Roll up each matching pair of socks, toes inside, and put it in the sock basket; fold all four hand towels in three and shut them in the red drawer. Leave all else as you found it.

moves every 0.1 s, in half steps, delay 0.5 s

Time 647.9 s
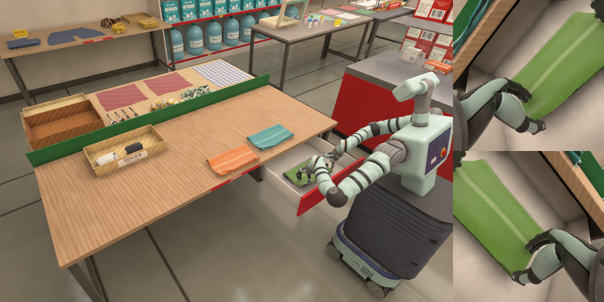C540 R664799563512598483443521579048t513509604i518570605m503570605e734750595 L619799531512598483557480421049t513492605i518431605m503430605e627738446

hold
hold
hold
R505482496 L504482498
R506464494502500501500 L506464494
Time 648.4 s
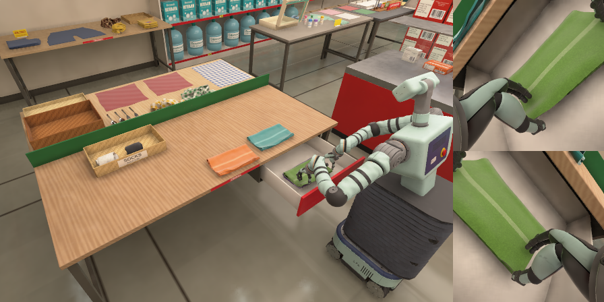C540 R664799563514597481443524579048t513509604i518570605m503570605e734751595 L620799530514597481557477421049t513492605i518431605m503430605e626737446

R505448496503500502500 L506448494502500501500
R505436496503500502500e487472513 L505434496503500502500
R499424502507500504500 L499422502507500504500
R493416510510500507500 L493416510510500507500
R487414523513500509500 L487416523512500508500
R481418531513500509500e476428528 L481418531512500511500
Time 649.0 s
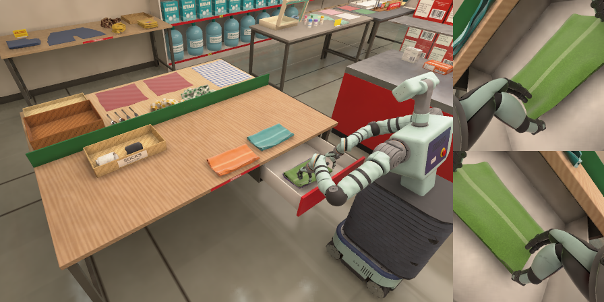C540 R665796562514597481443523579048t513509604i518570605m503570605e733750596 L620796530513597481557477421049t513492605i518431605m503430605e625735446

R476426535513500509500e480428525 L476424535515500510500
R473434540513500509500 L473432540515500510500
R470440545517500511500 L470440545517500511500
R466444554518500512500 L465446551518500512500e489520531
R461452561518500512500 L461452558518500512500e488534540
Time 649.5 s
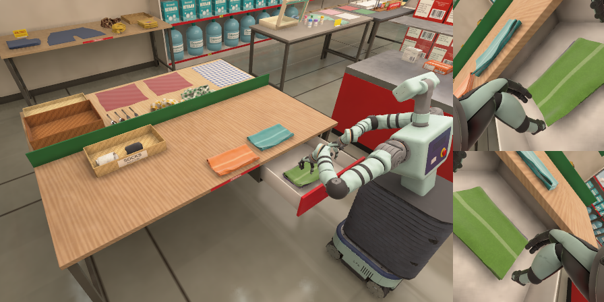C540 R663776565508599489442514580048t513509604i518570605m503570605e729739600 L618775532508599489558486420049t513492605i518431605m503430605e622720444

R457462563517500514500 L457460563517500514500
R457476563517500514500e500500500 L456476565517500514500
R457488563517500511500 L457488563517500511500
R460496560515500510500 L460496560515500510500
R466498554510500510500 L466498554512500508500
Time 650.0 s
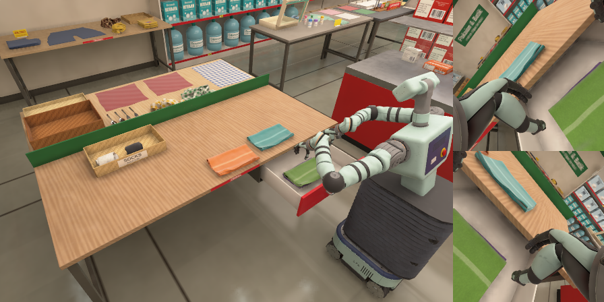C540 R654758577498600503441497581048t513509604i518570605m503570605e726725604 L609758545498600503558504419049t513492605i518431605m503430605e618718450

R474500543507498507500 L474500543507500507500
R481500531506498506500 L481500531506500506500
R493500514 L492500516
R501498503
L504496498502500501500
